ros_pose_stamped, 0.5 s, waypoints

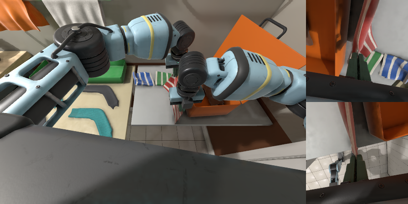R 412 -78 921, 2 -11 -99, 18 -98 11, 2. L 619 -42 926, 17 -8 -98, -18 98 -11, 2. Base. Head 9 57. Camera 178 11 1308, 53 9 -84, 16 -99 0
right_pose: {position: {x: 0.4123, y: -0.0780, z: 0.9208}, orientation: {x: 0.994, y: 0.092, z: 0.006, w: 0.055}}
right_gripper: {position: 0.0023}
left_pose: {position: {x: 0.6189, y: -0.0416, z: 0.9256}, orientation: {x: -0.094, y: 0.991, z: -0.046, w: 0.080}}
left_gripper: {position: 0.0023}
base: {forward: 0.0000, left: 0.0000, turn_left: 0.000}
head: {pan: 0.160, tilt: 0.999}

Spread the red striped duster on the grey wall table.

right_pose: {position: {x: 0.4155, y: -0.0914, z: 0.9103}, orientation: {x: 0.991, y: 0.092, z: 0.009, w: 0.098}}
right_gripper: {position: 0.0000}
left_pose: {position: {x: 0.6230, y: -0.0580, z: 0.9154}, orientation: {x: -0.094, y: 0.986, z: -0.105, w: 0.086}}
left_gripper: {position: 0.0000}
base: {forward: -0.0003, left: 0.0000, turn_left: 0.000}
head: {pan: 0.160, tilt: 0.998}
